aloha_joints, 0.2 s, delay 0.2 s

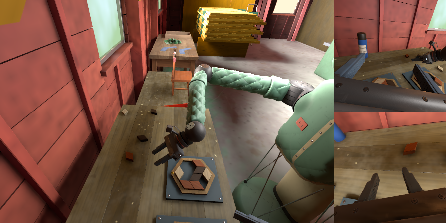R joints 95 24 -98 104 -141 67 83, 878 94 69, 79 18 -58, 21 -98 -1, 53. L joints 5 69 16 126 -99 34 -5, 699 444 239, 85 -51 -11, -52 -84 -12, 110. Torso joints 513. Base. Camera 857 552 657, -4 -81 -59, -100 3 3
[0.079, 1.211, 0.275, 2.199, -1.725, 0.598, -0.086, 1.00, 1.658, 0.415, -1.707, 1.812, -2.469, 1.176, 1.443, 0.48, 0.513, 0.000, 0.000, 0.000]

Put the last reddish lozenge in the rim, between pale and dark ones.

[0.073, 1.206, 0.277, 2.201, -1.727, 0.597, -0.090, 1.00, 1.638, 0.341, -1.706, 1.629, -2.482, 1.333, 1.552, 0.48, 0.517, 0.000, 0.000, 0.000]
